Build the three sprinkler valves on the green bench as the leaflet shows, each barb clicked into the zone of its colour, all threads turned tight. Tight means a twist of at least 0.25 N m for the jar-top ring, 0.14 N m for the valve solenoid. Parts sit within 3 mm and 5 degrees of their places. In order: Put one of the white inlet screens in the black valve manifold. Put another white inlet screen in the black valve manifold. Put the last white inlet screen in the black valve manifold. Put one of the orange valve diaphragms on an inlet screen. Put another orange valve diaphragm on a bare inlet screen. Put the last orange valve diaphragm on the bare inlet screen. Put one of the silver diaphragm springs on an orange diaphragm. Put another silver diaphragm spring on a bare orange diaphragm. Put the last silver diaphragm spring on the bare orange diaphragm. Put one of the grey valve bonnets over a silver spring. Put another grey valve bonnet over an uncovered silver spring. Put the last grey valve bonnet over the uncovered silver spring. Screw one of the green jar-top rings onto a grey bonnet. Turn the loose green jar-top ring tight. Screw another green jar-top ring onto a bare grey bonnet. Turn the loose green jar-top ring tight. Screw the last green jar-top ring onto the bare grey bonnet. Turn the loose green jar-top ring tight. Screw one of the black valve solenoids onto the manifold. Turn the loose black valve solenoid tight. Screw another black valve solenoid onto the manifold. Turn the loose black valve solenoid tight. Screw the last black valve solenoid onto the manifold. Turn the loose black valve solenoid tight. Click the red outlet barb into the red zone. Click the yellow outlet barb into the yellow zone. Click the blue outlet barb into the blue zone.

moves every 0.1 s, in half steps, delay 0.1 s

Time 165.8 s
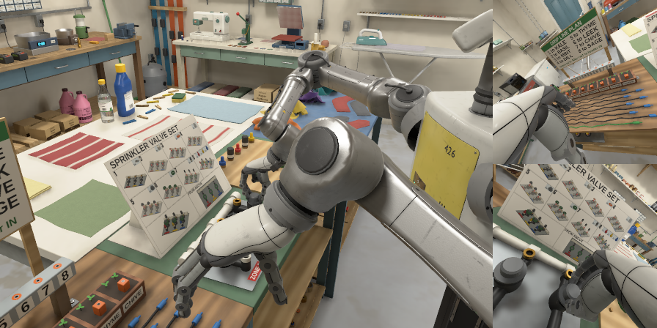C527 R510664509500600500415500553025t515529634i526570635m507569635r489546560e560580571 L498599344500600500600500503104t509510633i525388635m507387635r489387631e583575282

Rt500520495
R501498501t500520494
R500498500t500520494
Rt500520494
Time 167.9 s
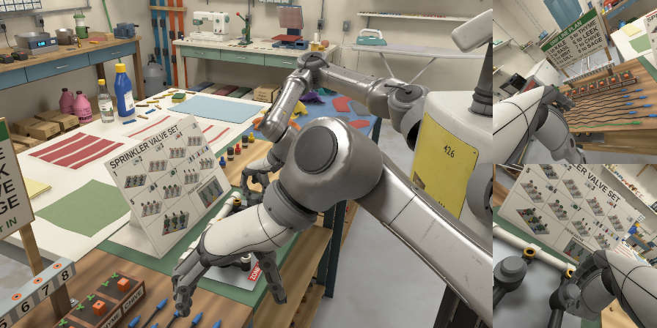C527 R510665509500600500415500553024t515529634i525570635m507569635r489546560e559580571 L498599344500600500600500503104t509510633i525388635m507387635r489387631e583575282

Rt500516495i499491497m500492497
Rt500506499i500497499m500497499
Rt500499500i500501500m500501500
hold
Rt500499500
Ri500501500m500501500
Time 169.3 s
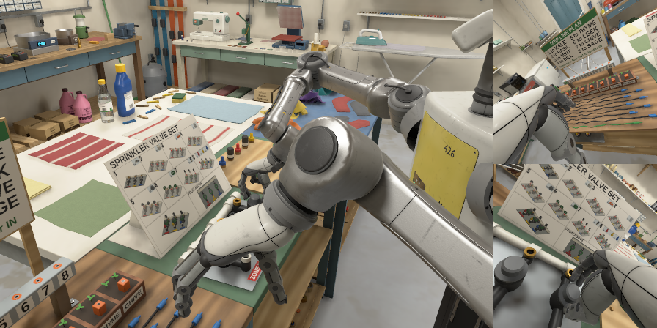C527 R510665509500600500415500553041t514522634i526579635m507579636r489544568e559580571 L498599344500600500600500503104t509510633i525388635m507387635r489387631e583575282

R501452501
R503440511
R506438530500502500500t500499500i500501500m500502500
R510454563500506500500t499495500i500505500m500505500
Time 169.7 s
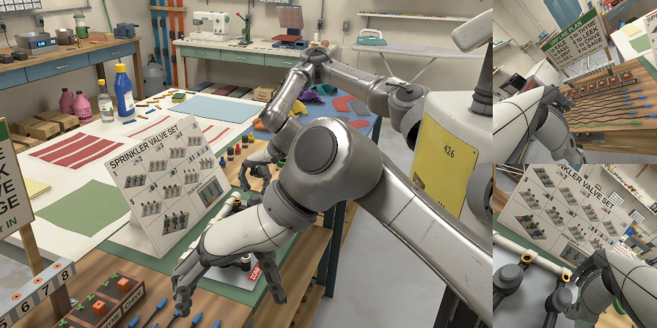C527 R510657510500600500415500553041t514522634i526579635m507579636r489543571e563575572 L498599344500600500600500503104t509510633i525388635m507387635r489387631e583575282

R513474592500508500500t499492500i500508500m500508500
R514488608500508500500t498490500i500510500m500510500
R514496611500508500500t499491500i500509500m500509500
R514498608499508501500
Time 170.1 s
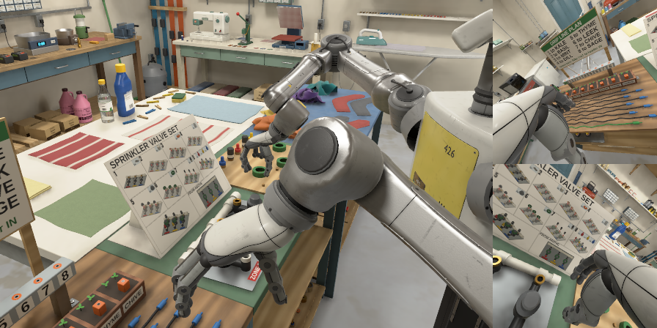C527 R512650528500600500418500557055t513515634i526587636m507587636r489543571e581567579 L498599344500600500600500503104t509510633i525388635m507387635r489387631e583575282

R514498608500510503500
R514500608501510501500
R514506608500508500500
R514516599500508500500
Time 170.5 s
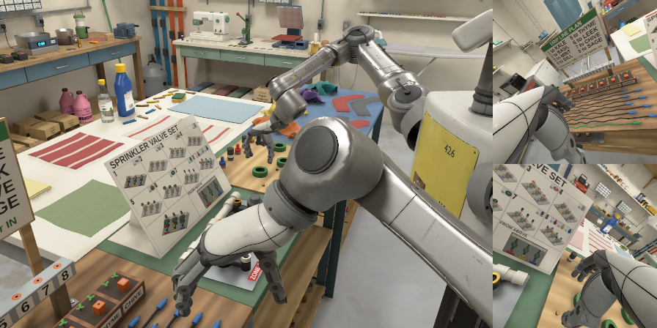C527 R515650552500600500422500562066t512510634i526592636m507592636r489543571e599561582 L498599344500600500600500503104t509510633i525388635m507387635r489387631e583576282

R513528589501508501500
R509542568501506501500
R507552545501504501500
R504554524
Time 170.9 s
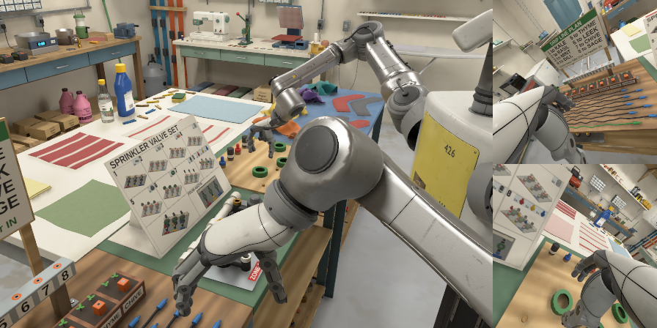C527 R517657572500600500425500566067t512509634i526593636m507592636r489543571e605559582 L498599344500600500600500503104t509510633i525388635m507387635r489387631e583576282

R503550509
R503532503
R504510499500502500500
hold
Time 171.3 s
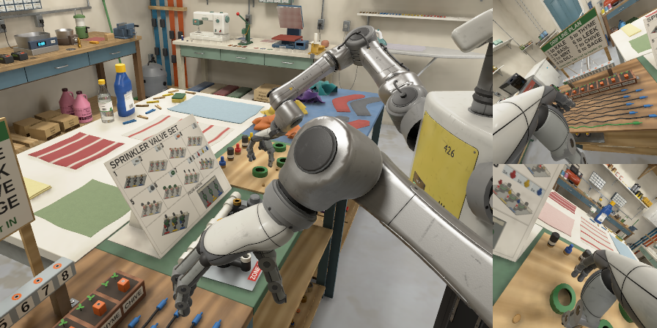C527 R517667575499600500426500567067t512509634i526593636m507592636r489543571e601563582 L498599344500600500600500503104t509510633i525388635m507387635r489387631e583576282

hold
hold
hold
R499498499
hold
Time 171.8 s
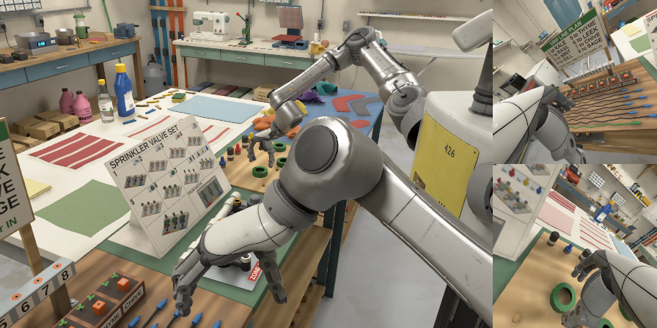C527 R517667575500600500426500567067t512509634i526593636m507592636r489543571e601563582 L498599344500600500600500503104t509510633i525388635m507387635r489387631e583576282

hold
hold
R501508499
R501522499
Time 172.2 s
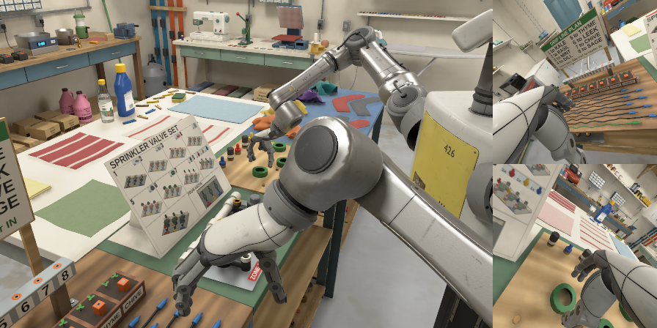C527 R517668575500600500426500567067t512509634i526593636m507592636r489543571e600563583 L498599344500600500600500503104t509510633i525388635m507387635r489387631e583576282

R501528499
R501528501
R503526500e480510499
R503524497
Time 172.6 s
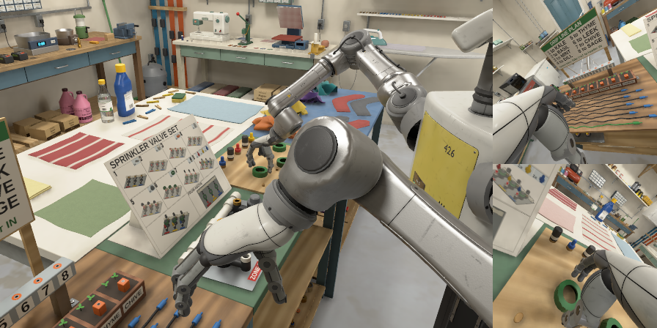C527 R517674575500600500426500567067t512509634i526593636m507592636r489543571e598566583 L498599344500600500600500503104t509510633i525388635m507387635r489387631e583576282

R500512497
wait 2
Rt500503500i500499500m500498500
Rt501506500i500495500m500495500
hold
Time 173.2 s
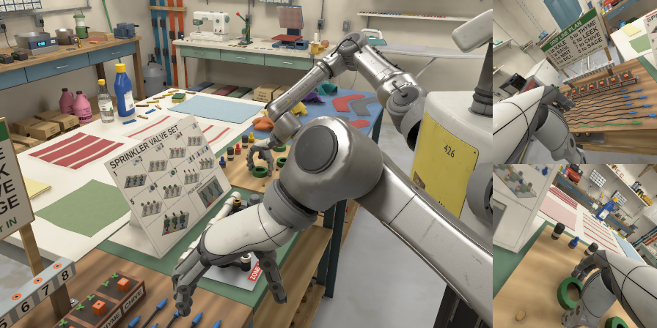C527 R517677575500600500426500567066t512510634i526592636m507592636r489543571e595567583 L498599344500600500600500503104t509510633i525388635m507387635r489387631e583576282

Rt501505500i500495500m500495500
Rt501504500i500495500m500494500
Ri500495500
Rt500499500i500495500m500500499
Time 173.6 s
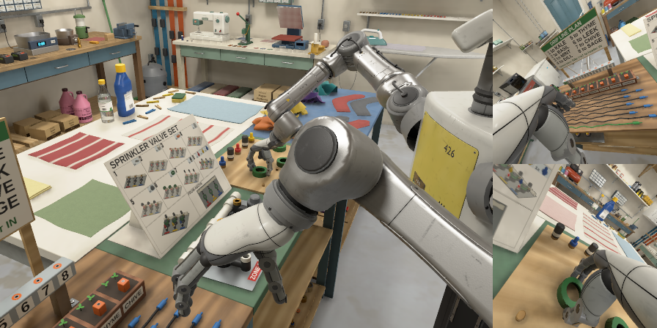C527 R517677575500600500426500567054t513516634i526586636m507586636r489543571e595567583 L498599344500600500600500503104t509510633i525388635m507387635r489387631e583576282

Rt500504500i500498500m500497499
Rt501518498i499493499m500491498r500500498
Rt503530494i498488498m500486497r500500497
Rt503533492i498485497m500484496r500500497
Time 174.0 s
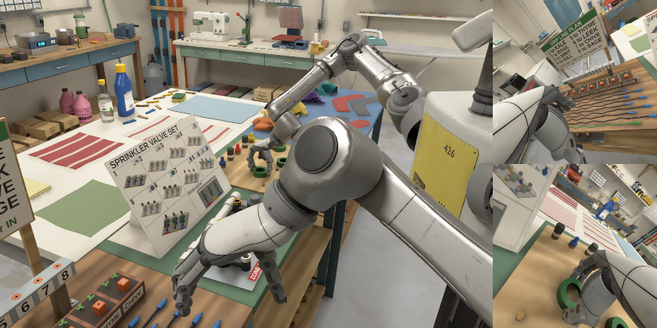C527 R517677575500600500426500567051t513516634i526584636m507584635r489543570e595567583 L498599344500600500600500503104t509510633i525388635m507387635r489387631e583576282

Rt503533492i498483497m499483495r500500497
Rt503532492m499482495r500500497
Rt503532492r500500497
Rt503532492r500500497
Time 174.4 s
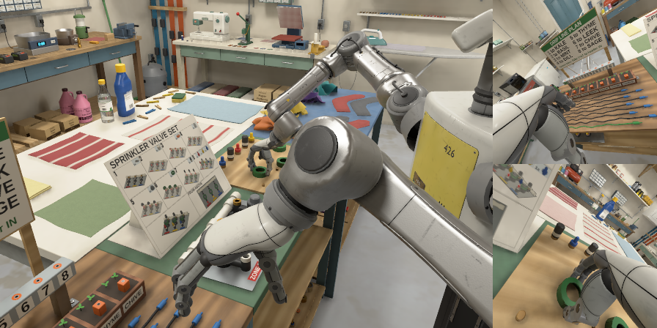C527 R517677575500600500426500567050t513518634i525584635m506584635r489543566e595567583 L498599344500600500600500503104t509510633i525388635m507387635r489387631e583576282

R503494500t502532492r500501497
R501474499t502532492r500501497
R500448494500498500500t502532492r500501497
R499424479500494500500t502532492r500501498
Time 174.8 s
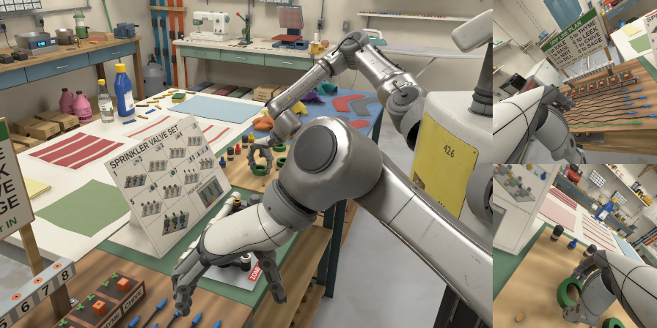C527 R517671575500600500426500567050t513517634i525583635m506584635r489544562e598564582 L498599344500600500600500503104t509510633i525388635m507387635r489387631e583576282

R494414462500490500500t502532492
R488426437500484500500t502532492r500502499
R481446419500478500500t502532492
R477468406500474500500t502532492
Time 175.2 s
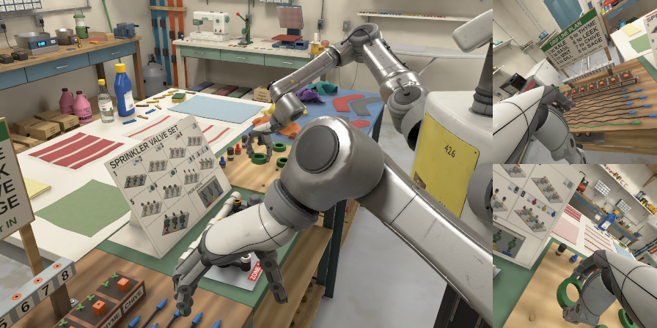C527 R515657565499600501420499560050t513517634i525583635m506584635r489546561e602560582 L498599344500600500600500503104t509510633i525388635m507387635r489387631e583576282

R477484400499472499500t502532492
R477492397499474499500t502532492
R477496398499474501500t502532492
R479498399499472501500t501532492i499483497m500484496e435518490
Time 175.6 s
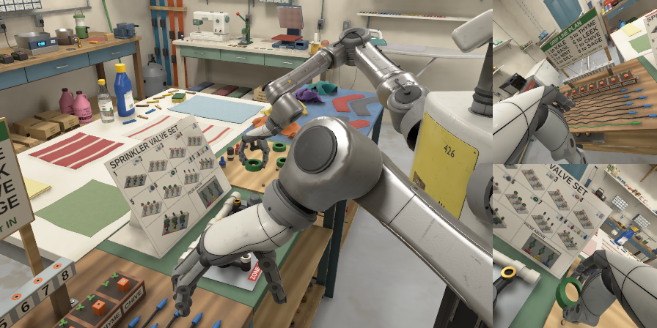C527 R509654543500600500409500542049t513518634i525583635m506583635r489547560e595563582 L498599344500600500600500503104t509510633i525388635m507387635r489387631e583576282

R479498399500472500500t501532492
R477498400500472500500t501532492
R477500400497472500500t501532492
R479498399497474500500t501532492
